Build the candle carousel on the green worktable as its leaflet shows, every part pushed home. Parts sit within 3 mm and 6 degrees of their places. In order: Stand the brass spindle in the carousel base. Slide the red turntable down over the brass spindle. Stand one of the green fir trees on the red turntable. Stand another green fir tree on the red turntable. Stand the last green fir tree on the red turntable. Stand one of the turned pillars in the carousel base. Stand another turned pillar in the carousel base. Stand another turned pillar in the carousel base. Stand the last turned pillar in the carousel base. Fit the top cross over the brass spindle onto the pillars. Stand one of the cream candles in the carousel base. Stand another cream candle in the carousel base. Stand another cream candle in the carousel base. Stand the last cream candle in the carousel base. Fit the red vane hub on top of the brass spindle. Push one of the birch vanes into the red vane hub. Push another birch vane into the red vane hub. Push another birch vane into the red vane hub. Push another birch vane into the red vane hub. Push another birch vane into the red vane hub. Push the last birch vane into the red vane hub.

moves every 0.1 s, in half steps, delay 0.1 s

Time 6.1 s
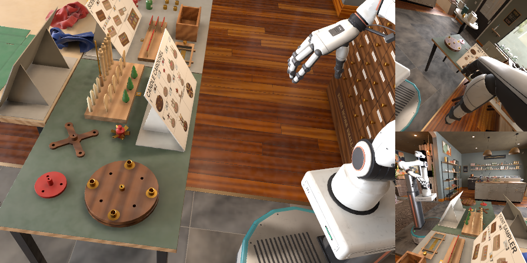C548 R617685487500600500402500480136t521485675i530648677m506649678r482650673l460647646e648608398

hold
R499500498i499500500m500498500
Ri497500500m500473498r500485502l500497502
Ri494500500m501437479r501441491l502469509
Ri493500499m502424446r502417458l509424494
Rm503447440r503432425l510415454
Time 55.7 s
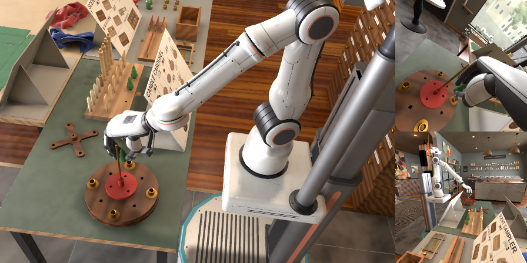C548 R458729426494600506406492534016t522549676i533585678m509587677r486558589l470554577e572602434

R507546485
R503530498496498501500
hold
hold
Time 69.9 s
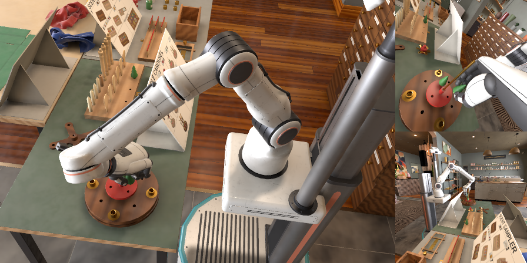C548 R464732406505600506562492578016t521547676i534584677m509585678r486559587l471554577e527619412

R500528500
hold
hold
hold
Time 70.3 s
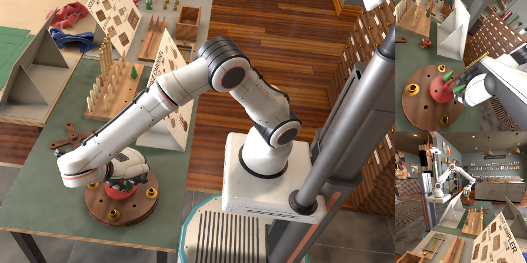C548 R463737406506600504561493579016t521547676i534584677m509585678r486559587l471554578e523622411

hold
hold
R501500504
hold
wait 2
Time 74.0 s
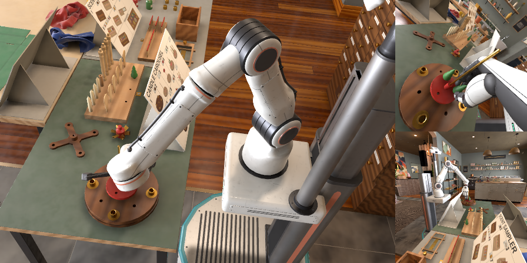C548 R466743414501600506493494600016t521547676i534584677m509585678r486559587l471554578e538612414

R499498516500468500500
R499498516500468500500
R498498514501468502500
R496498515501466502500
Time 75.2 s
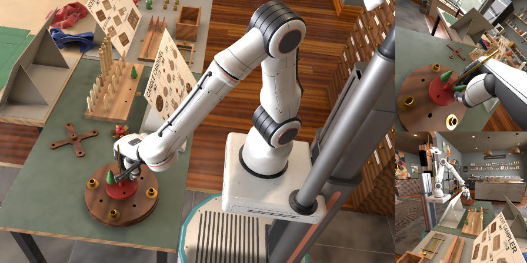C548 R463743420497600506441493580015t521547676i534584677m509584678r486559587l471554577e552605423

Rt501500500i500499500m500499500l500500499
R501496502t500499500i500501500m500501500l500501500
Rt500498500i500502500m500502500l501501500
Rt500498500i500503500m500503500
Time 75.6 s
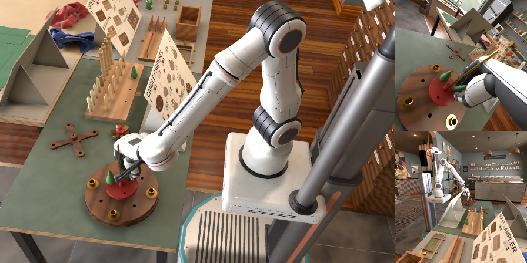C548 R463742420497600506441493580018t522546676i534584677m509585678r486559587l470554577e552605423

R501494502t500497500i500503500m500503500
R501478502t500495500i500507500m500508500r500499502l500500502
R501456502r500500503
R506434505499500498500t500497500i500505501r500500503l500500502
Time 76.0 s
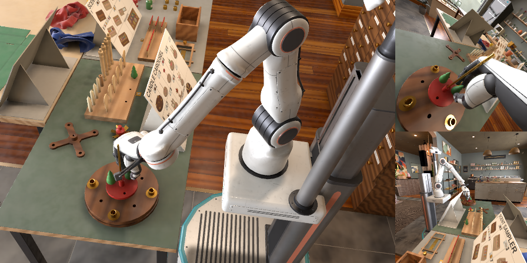C548 R463739420497600506441493580028t521541676i534590677m509592678r486558588l470554579e553605424

R509430516495500496500t500498500r500500503l501500503
R514472544485504489500
R513522574477510485500r500499502l501500502
R491542590482518486500r500499502l500501502
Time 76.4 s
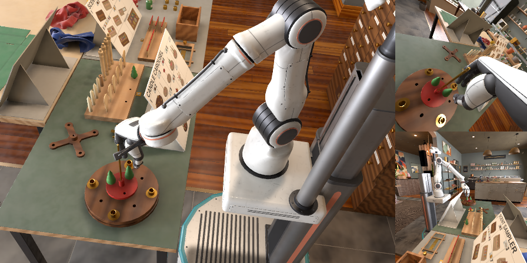C548 R466730426503600499442503582034t521539676i534594678m509594678r486558592l470554582e563602430

R466534593493524490500
R446524590501526492500
R442518588507524493500l500501501
R442516591511524492500
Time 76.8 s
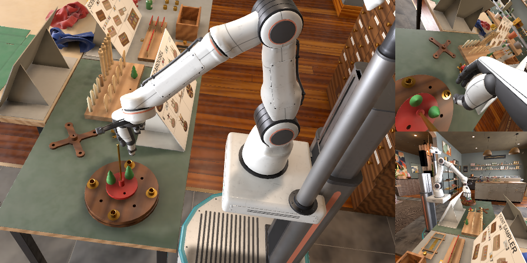C548 R460737442510599491455512589034t521539676i534594678m509594678r486557594l470555584e552604432

R445514591513524493500
R451512594513524498500
R458510596512524499500
R466506600513522501500
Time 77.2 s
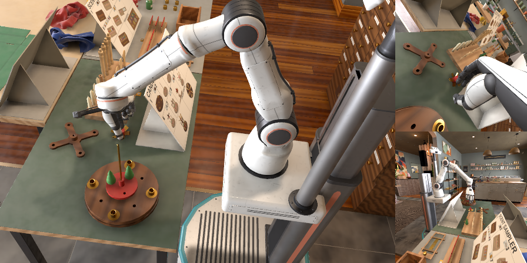C548 R447740465514599496475508597034t521539676i534594678m509594678r486557594l470556584e535611435

R473504603511522502500
R482498606511522505500
R492492606510520507500
R500484606509518509500
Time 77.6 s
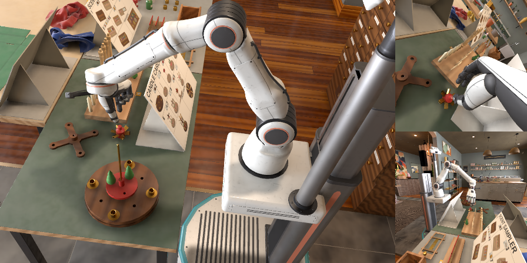C548 R442741484514599498489503599034t521539676i534594678m509594678r486557594l470556584e525617442

R504482605507518510500
R508478605508518511500
R513476604507518513500
R514476603507518513500
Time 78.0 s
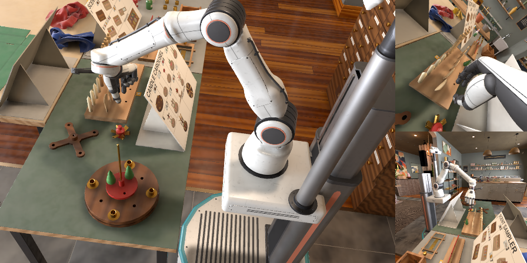C548 R442737508507600501503499600034t521539676i534594678m509594678r486557594l470556584e525618449

R516478604508520511500
R514482603509522509500
R514486603507524507500
R514492603507526507500
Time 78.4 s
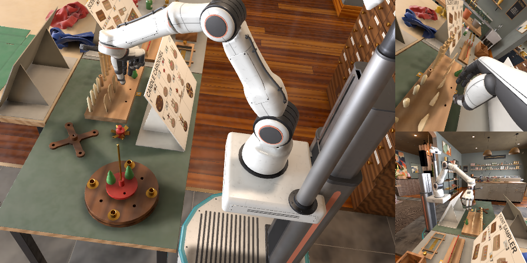C548 R445733533499600504520496598034t521539676i534594678m509594678r486557594l470556584e525620457

R517500603506528505500
R518514600505530504500
R516532592503530505500
R513560560505520504500
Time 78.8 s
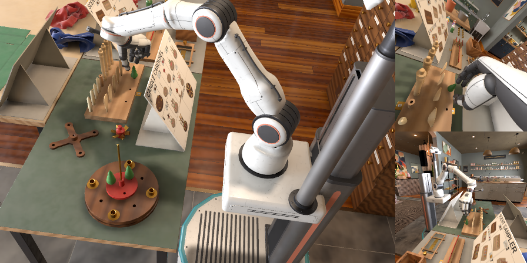C548 R448734556497600507541495591034t521539676i534594678m509594678r486557594l470556584e521628468

R509578526504510502500
R502572503
R502552499
R500526497
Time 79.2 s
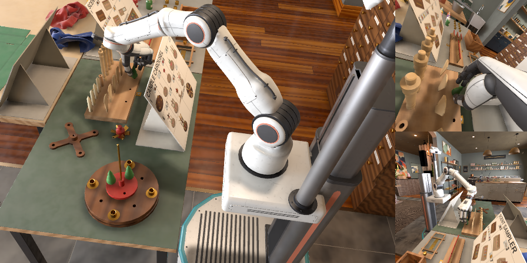C548 R449749562496600508548495588034t521539676i534594678m509594678r486557594l470556584e515637475

hold
hold
hold
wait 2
R502498496
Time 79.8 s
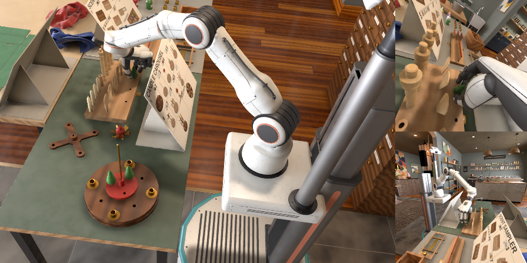C548 R449752562496600509548494588034t521539676i534594678m509594678r486557594l470556584e514639475

hold
R502496496
hold
hold
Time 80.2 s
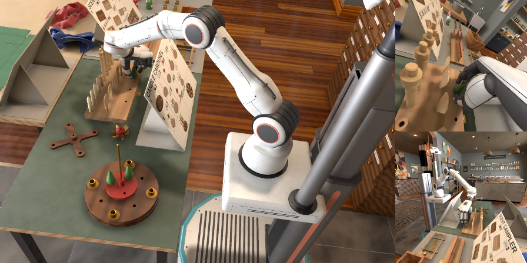C548 R449751561496600509547494588034t521539676i534594678m509594678r486557594l470556584e514639475

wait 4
Rt500505501i500494500m500494500
R502500499t500509501
Rt500505500i500493500m500494500
Rt500502499i500498499m500498499
Rt500505498i499497499m499498499r500500499
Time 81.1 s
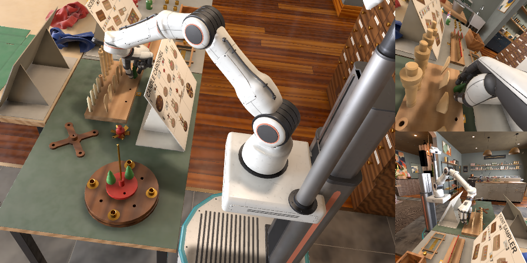C548 R449752561496600509547494588021t521545677i534587678m509589678r486557594l470556584e514639475

Rt500507498i499497499m499498499r500500496l501500497
hold
Rt501504499r500500496l501501496
R503498500r500501496l500501497
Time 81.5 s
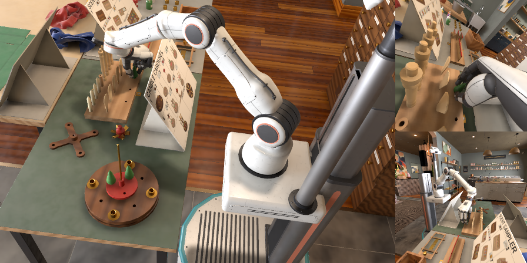C548 R449752561496600509547494588017t521548676i533586678m508587677r486557590l470556582e514639475

Rm500498499l500501497
hold
Rl502497498
Rt500504499
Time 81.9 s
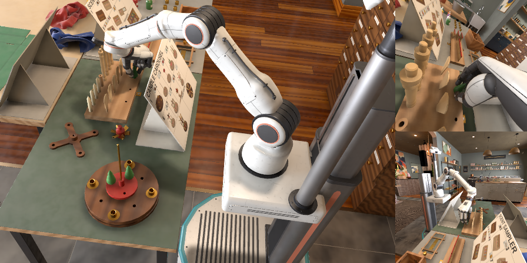C548 R449751561496600509547494588017t522548676i533585678m508586677r486558587l470557578e515639475

hold
hold
hold
Rm500499500
hold
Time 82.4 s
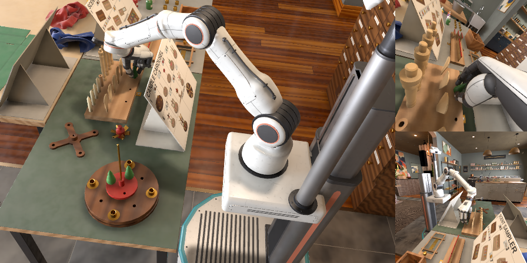C548 R449751561496600509547494588017t521547676i533585678m508586677r486558586l471554577e515639475

hold
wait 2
R500494500
R500488500
R500482500
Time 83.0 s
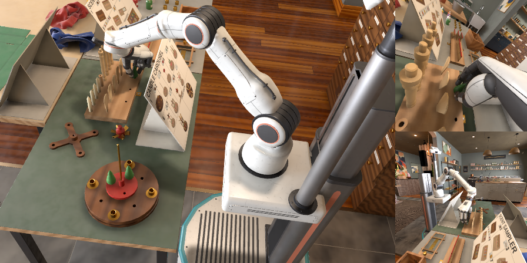C548 R449751561496600509548494588017t521548676i533585678m508586677r486558586l471554577e515639475

R500476500l499500500
R501462494500502500500
R500446483500504500500
R494438457496510501500l501500500
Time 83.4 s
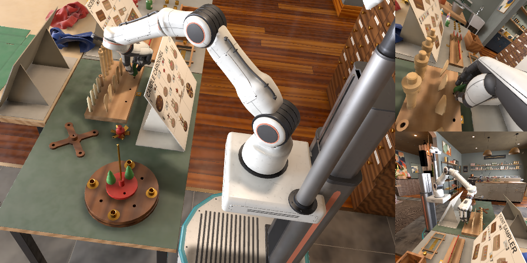C548 R449746561496600509548494587016t521548676i533585678m508586677r486558586l470554577e516637474

R490440431492518503500
R487444413491520501500
R489450405490522503500
R488456400488520501500
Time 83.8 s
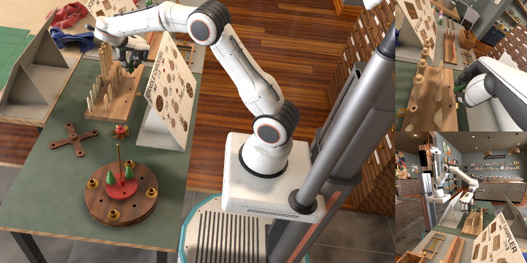C548 R447735551495600506556498583016t521548676i533585678m508586677r486558586l470554577e517631467

R489460402488518501500
R490460399488516501500
R492460400490514500500
R495460400490514500500
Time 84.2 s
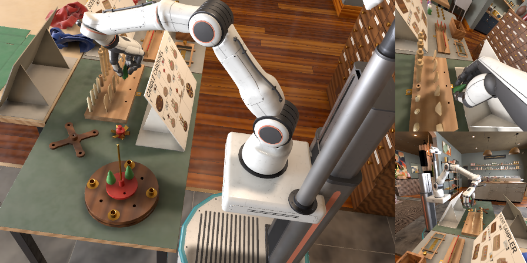C548 R444726530493600500567504574016t521548676i533585678m508586677r486558586l470554577e519626460

R497460399490512500500
R498458401492510499500
R501460401490510500500
R504462399488508501500
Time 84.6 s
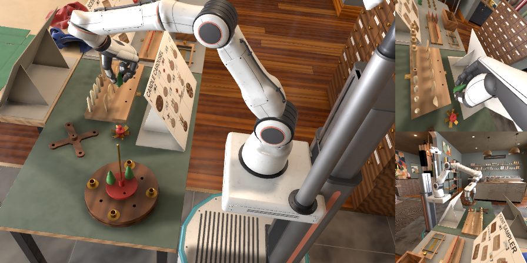C548 R443717508492600496574509567016t521548676i533585678m508586677r486558586l470554577e521622452

R507462399490508503500
R511462401490508503500
R515462401485508503500
R517462400483508504500
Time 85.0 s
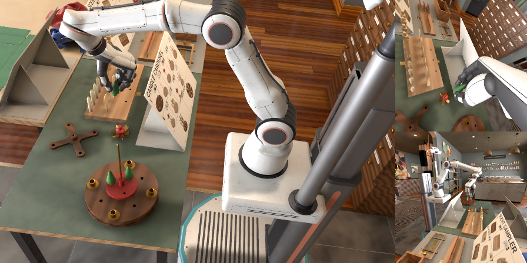C548 R443709486490599491578514561016t521548676i533585678m508586677r486558586l470554577e526617445

R518464401483508504500
R519464403481506504500
R523464405481506504500
R526464405479508505500
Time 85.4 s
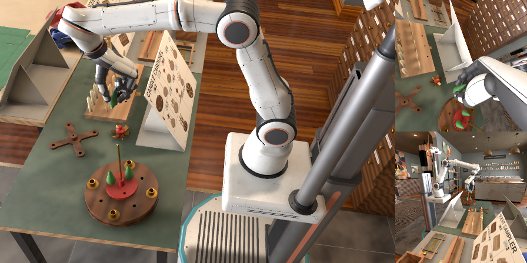C548 R447700461485597479581524553016t521548676i533585678m508586677r486558586l470554577e533612440

R529466403478508503500
R530466405478508501500
R533466405478506501500
R534468407478506501500
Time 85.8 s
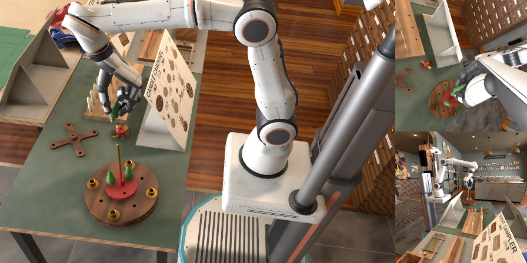C548 R453692440480592467583534544016t521548676i533585678m508586677r486558586l470554577e542608436

R535472404479508498500
R535478404481508494500
R536486403483508490500
R531508406491508484500
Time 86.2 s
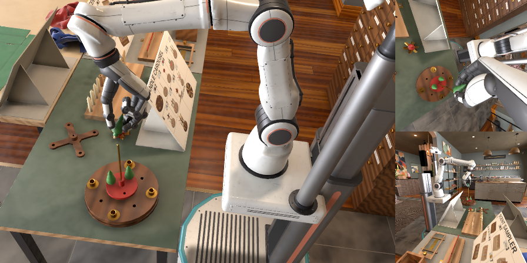C548 R459686418478587457586538534016t521548676i533585678m508586677r486558586l470554577e549605434

R524536417502506479500
R510566441513504476500
R498582467523502477500
R489590488528500480500
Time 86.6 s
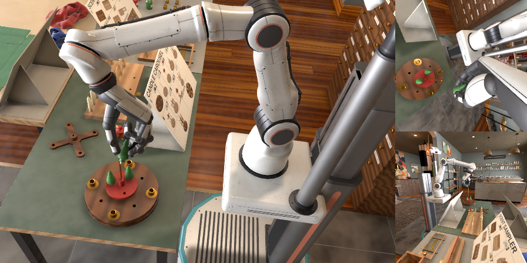C548 R465691402486590458591528530016t521548676i533585678m508586677r486558586l470554577e543607429

R488594497531498485500
R486596505531496488500
R487596509532496490500
R487596512531496492500
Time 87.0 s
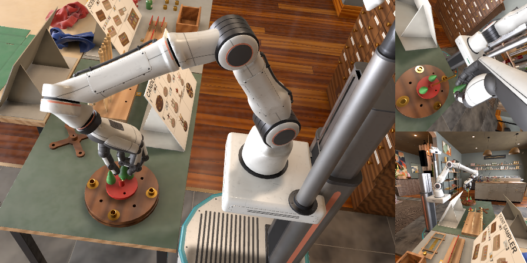C548 R463711401500598479594507534016t521548676i533585678m508586677r486558586l470554577e526617422

R489590513527494496500
R495572511514496500500
R501552504
R502524503500500503500
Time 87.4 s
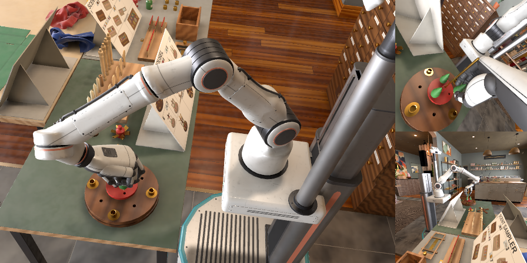C548 R460734404507600501592493538016t521548676i533585678m508586677r486558586l470554577e515628415

R502506503
hold
hold
hold
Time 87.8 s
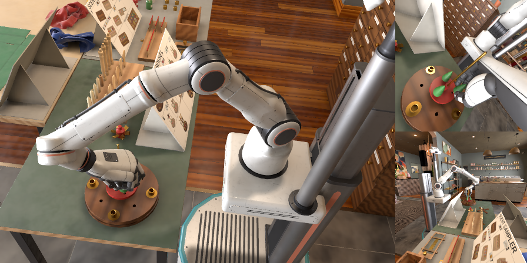C548 R460737404506600501592494538016t521548676i533585678m508586677r486558586l470554577e514628415

hold
R502498503
hold
R502498503
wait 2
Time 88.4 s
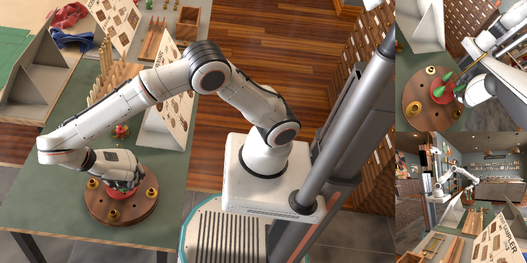C548 R460737404506600501592494538016t521548676i533585678m508586677r486558586l470554577e514628415

hold
R501498502
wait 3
R501506504502500499500
R497512507503500500500
hold
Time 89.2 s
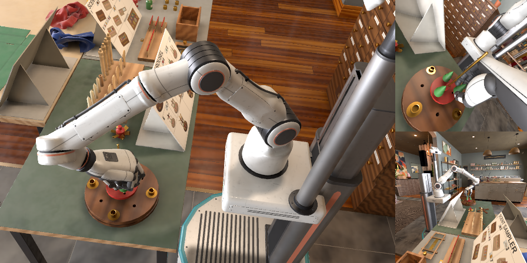C548 R460738405507600502592493538016t521548676i533585678m508586677r486558586l470554577e514629415

R501500502
hold
hold
R507504500
R510512497
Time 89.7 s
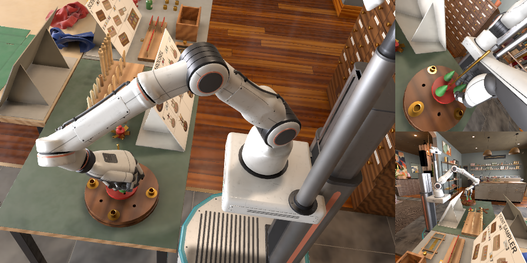C548 R459739405506600502592494538016t521548676i533585678m508586677r486558586l470554577e513630415

R506516498
R501516502
R501510502
hold
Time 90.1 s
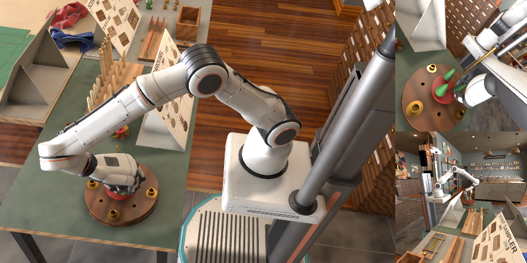C548 R460742405506600502592493538016t521548676i533585678m508586677r486558586l470554577e512630414

hold
hold
hold
R502498503t500501500i500499500m500499500
